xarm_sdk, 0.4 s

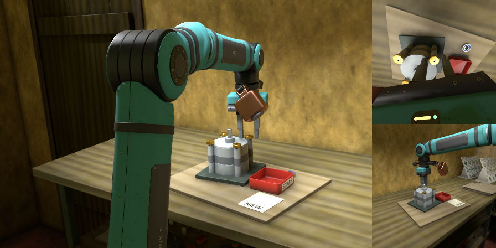R 764 96 126, 0 0 -100, 27 -96 0, 34. Camera -375 -445 509, 80 54 -26, 54 -84 -7
arm.set_servo_cartesian([764.5, 95.7, 126.0, 180.0, 0.2, 15.9])
arm.set_gripper_position(264)

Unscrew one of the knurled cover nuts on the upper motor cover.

arm.set_servo_cartesian([763.9, 95.6, 124.4, 180.0, 0.2, 19.9])
arm.set_gripper_position(1)
